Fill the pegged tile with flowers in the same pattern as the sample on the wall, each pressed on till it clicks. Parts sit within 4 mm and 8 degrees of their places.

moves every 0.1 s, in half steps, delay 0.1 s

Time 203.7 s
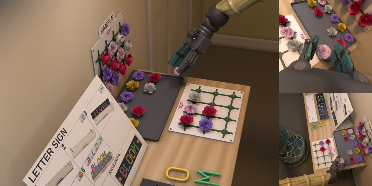C538 R526714561438573470457500590049e652599545

R546500401
R546500401
R544500399
R546500398
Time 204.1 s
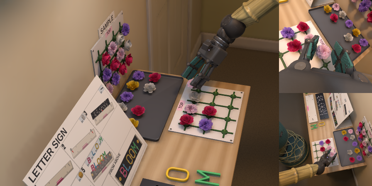C538 R536714539438573471457500590049e661593540

R546500401
R546500401
R546500401
R544500399
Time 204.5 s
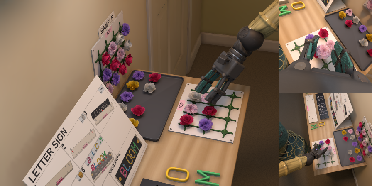C538 R546714517438573471457500590049e669589537

R541508410
R531518430500498500500
R521526455
R510530481
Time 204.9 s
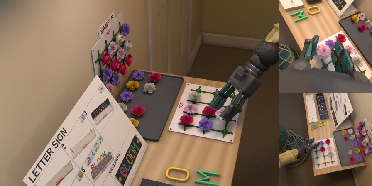C538 R554716498438573471457500590049e673589537

R502526496
R499516499
R499506499
hold
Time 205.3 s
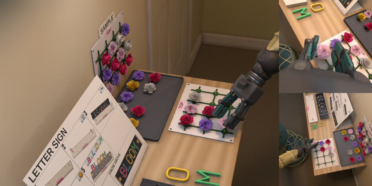C538 R556721495439573470456500590049e671594543

R500500500
hold
hold
R500510497504500496500
R500522497508500491500
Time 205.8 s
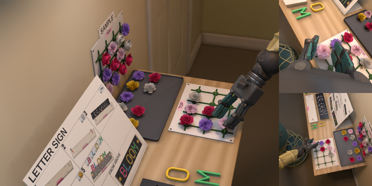C538 R556721495439573470456500590049e671594543

R500524497
R499520499503500497500
R501520501
R500518500
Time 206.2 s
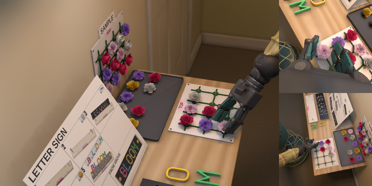C538 R556726495442577473456498590049e665592540

R501516499
R501518499
hold
hold
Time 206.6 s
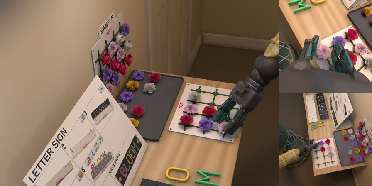C538 R556727495441576473456498590050e665595543

R501510499
R500502500500500497510
R500500500
hold
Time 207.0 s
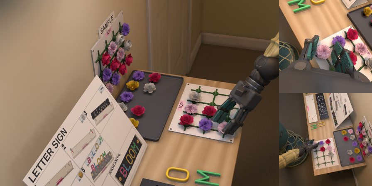C538 R556727495441576473456498590050e665594542

hold
R500494500
R500478500
R499460501
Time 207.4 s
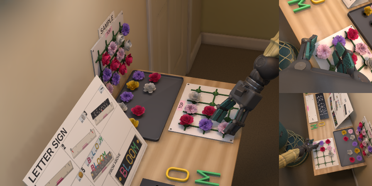C538 R556727495442577473456499590060e665593541

R488446516
R472444538
R456464563499504501500e494480476
R444486582500508503500e484510512
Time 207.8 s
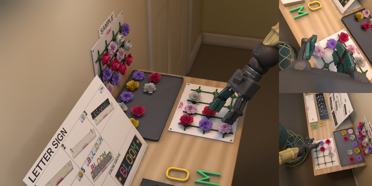C538 R553716500442577473456499590060e667583530

R440500593498510504500e478526530
R439500594498512507500
R439498591498512507500
R439500591498514507500
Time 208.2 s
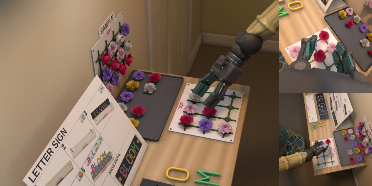C538 R540714519438575476462499593060e663587534

R439502591498514507500
R439500591498514507500
R439498591498514507500
R439500591499514508500
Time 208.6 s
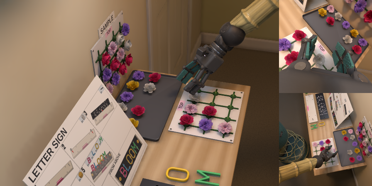C538 R527715539433571480471499596060e657594541

R439500591499514508500
R440500593498514507500
R439500591498514507500
R439500588498514507500
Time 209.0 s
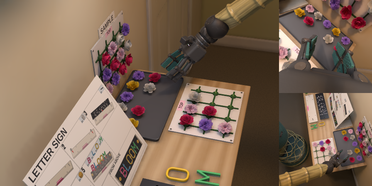C538 R514714559428568486481500598060e649601546

R445502580500512506500
R453502568500510506500
R462506544
R469510525
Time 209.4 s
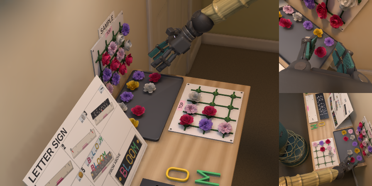C538 R502715577424565491489500599060e640609549

R480510510
R490506501
hold
hold
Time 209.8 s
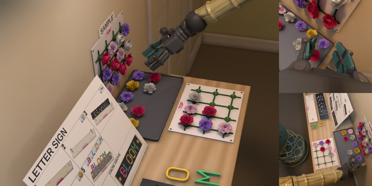C538 R498717580424564492489500599060e636612550

hold
hold
hold
R490510498
R478522496
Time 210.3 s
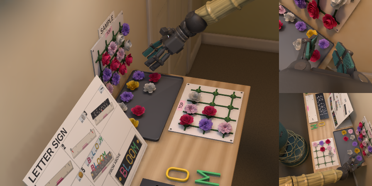C538 R497717580424564492490500599060e636612550

R463534495
R458536495
R461534495
R466528495
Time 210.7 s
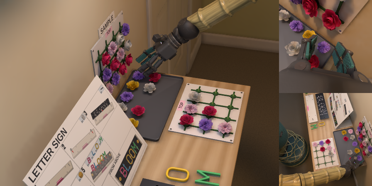C538 R489724579424564492490500599060e629618551

R476518497
R486510499
hold
R499500499
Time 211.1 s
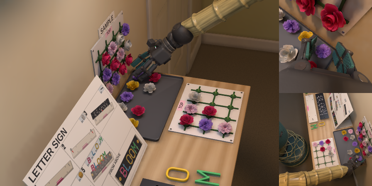C538 R485728579424564492490500599060e624622551

hold
R499500499500500500474
R500500500
hold
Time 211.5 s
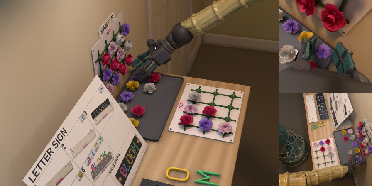C538 R485728579424564492490500599056e623623552

hold
R501496499
R516486500
R532472503e535476504
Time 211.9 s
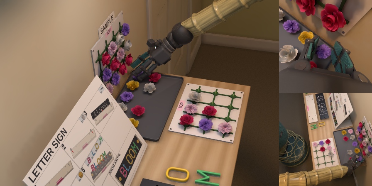C538 R485728579424564492490500599048e624623552

R549458504e549464502
R562450504500498500500e561454497
R577450491500490500500e572454497
R588454478500482500500e582458499
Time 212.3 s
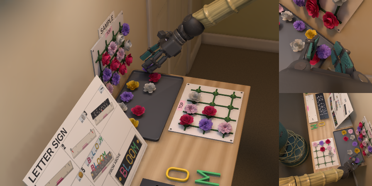C538 R497718580423564491489500599048e634615552

R592472462499478499500e583468504
R588490446500478497500e580478506
R589500437500478497500e578482506
R590500436499476499500e575484503
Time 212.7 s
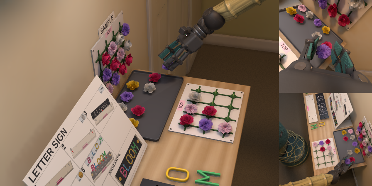C538 R517713570426564481474499597048e653608553

R590500436499476499500
R586504437499478499500
R571514448500484500500
R553524461500488500500
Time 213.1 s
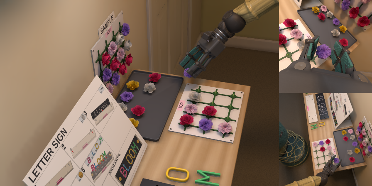C538 R536714557429564469460499592048e670605554

R530532479
R509530492
R500520497
R500510500
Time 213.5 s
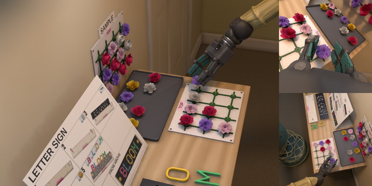C538 R541720553431564467456500590048e675608556

hold
hold
R499500499
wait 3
R503512500499500499500
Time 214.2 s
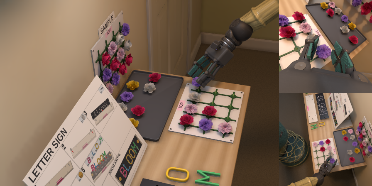C538 R541721553431564467456500590048e675609557

R504524499497500500500
R503526500
R501522501
R499518499
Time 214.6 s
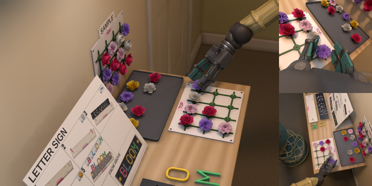C538 R542725554431564466456501590048e675612559

R499516499
R500516500
R500518500
R500520500
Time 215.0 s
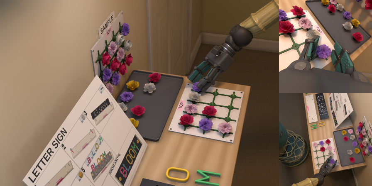C538 R542727553430563466456501590048e675615561

hold
hold
R500508500
R500500500501500499511
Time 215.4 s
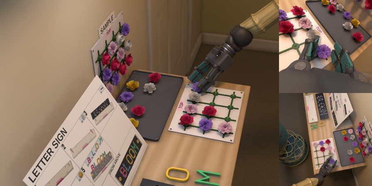C538 R542727553430563465456501590048e675615561

R500498500
hold
R499498499501500499500
R500496497
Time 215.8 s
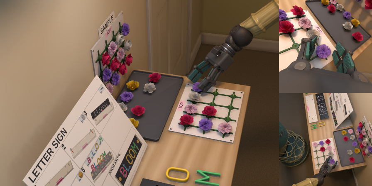C538 R542727554431563466456501590059e675614560

R500480497
R497460497
R481444487
R459442475
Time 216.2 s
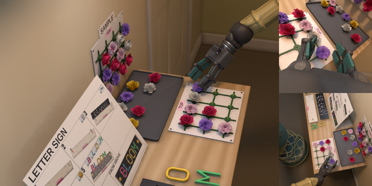C538 R542722553431563466456501590059e675611558

R433462460500506497500
R415486447502512496500
R409500442502516496500
R407500443502518496500
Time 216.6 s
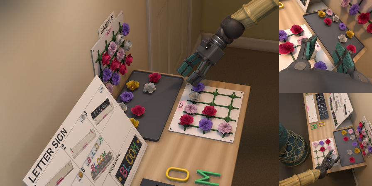C538 R528714545430565469460501592059e663603551

R407500443502518496500
R406500442502516496500
R406500442502516496500
R407502443503518497500
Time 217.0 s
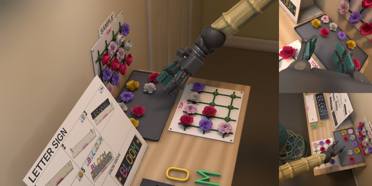C538 R508714533430568479472501596059e643599541

R406500442503518497500
R408500445502516496500
R417502448500514497500
R430504457501512499500
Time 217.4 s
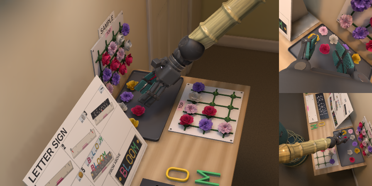C538 R488714521430570488484500599059e620595525

R449508473501508499500
R463510482
R476510491
R492508499
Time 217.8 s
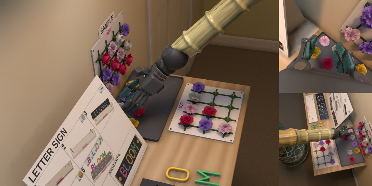C538 R475716514430571493490500599059e607596512

R499502501
hold
hold
hold
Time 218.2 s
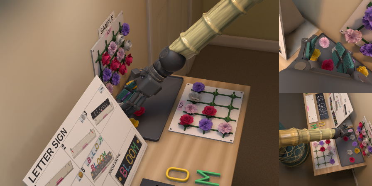C538 R474716514430571493490500599059e606597513

hold
R489510496
R478522496
R463536495
R458542495
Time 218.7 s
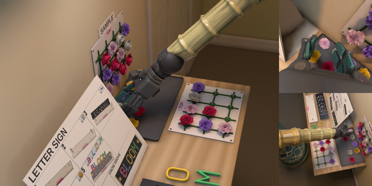C538 R472719513430571493490500599059e604599513

R459538496
R468532497
R479522497
R486514499
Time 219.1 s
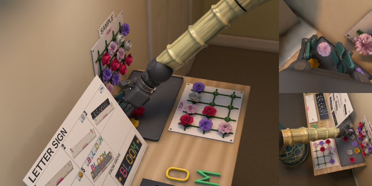C538 R463727512430571493489500599059e595607512

R494506500
hold
hold
R500498500500500500475
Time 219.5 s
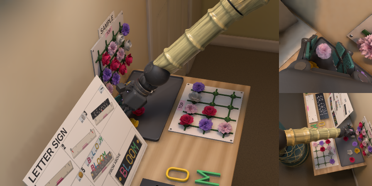C538 R461729512430571493490500599059e593609513

hold
hold
hold
R503498500
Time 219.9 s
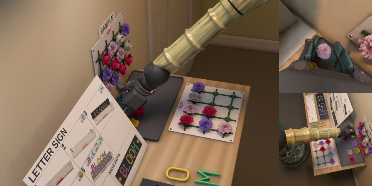C538 R461729512430571493490500599048e593609513

R514486501
R528472502
R544456504
R556448506
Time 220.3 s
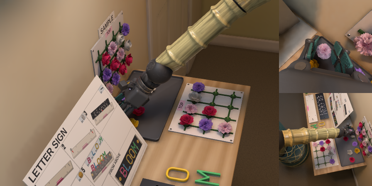C538 R464726513430571493490500599047e597606513

R572450509500498500500
R584458514500494500500
R592476520500490500500
R598492523499486499500
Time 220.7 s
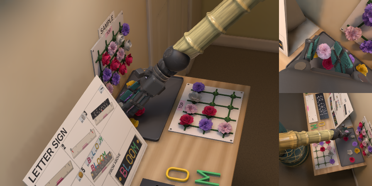C538 R479715515430571492488499599047e612596518

R599500525499486499500
R599500525500486500500e591498561
R598502523500484500500e592500555
R598502523499484499500e588498542
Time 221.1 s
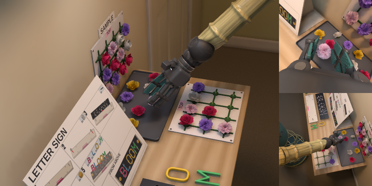C538 R501714520430570485478499598047e632594531

R599502525499486499500
R601502523499486499500
R599500525499484499500
R599502525500484497500
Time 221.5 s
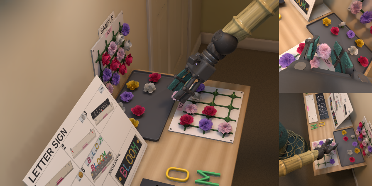C538 R522714525432570477468500595047e653595540

R598502523501484499500
R595504523501486499500
R580516520
R557528513
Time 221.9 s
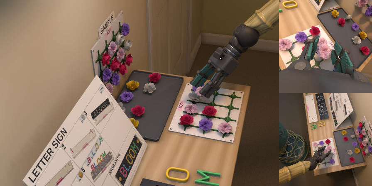C538 R544714530435570470458499591047e672594543

R529532509
R511530504
R501520501
R500510500
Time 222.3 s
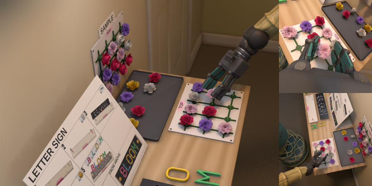C538 R552721532436571470457500590047e677597547

hold
hold
hold
R500512497
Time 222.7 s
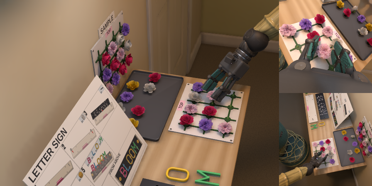C538 R552722532436571470457500590047e677598548

R500522497
R500526500499500499500
R500520500
R500518497
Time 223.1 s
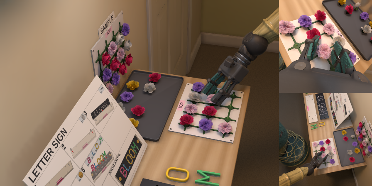C538 R552726532437571469457500590047e676601550

R501518499
R501518499
R500520497
R500520497
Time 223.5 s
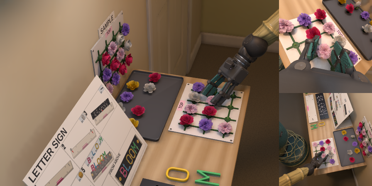C538 R552728532436571469457500590048e676603552

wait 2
R501510499
R501502499500498497511
R501500499
R499498499501500499500
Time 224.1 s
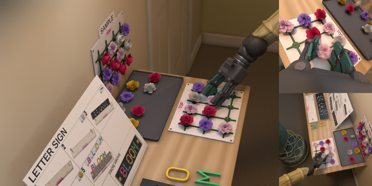C538 R552728532436571469457500590049e675603552

hold
R499496499
R500478500
R497458500
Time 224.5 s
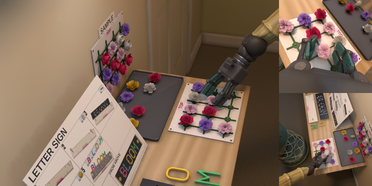C538 R552727532437571470457500590059e675602551

R480442502
R454442506500504500500
R421462514500514500500
R400484519500524500500
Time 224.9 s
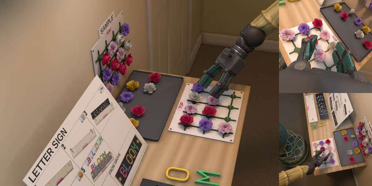C538 R547716533436571470458500591059e673594543

R390498520500528500500
R387500520500530500500
R388498521500532500500
R390498520500530500500
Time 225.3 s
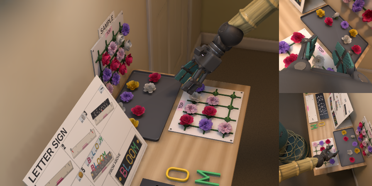C538 R524714537432572483476501597059e653592538

R390500520501530501500
R390500520501530501500
R401502518501528501500
R416504513503522500500
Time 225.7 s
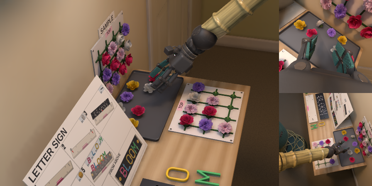C538 R500714542430572498498501600059e630593528

R438508512501514501500
R457512509
R477510507500504500500
R491506502500502500500
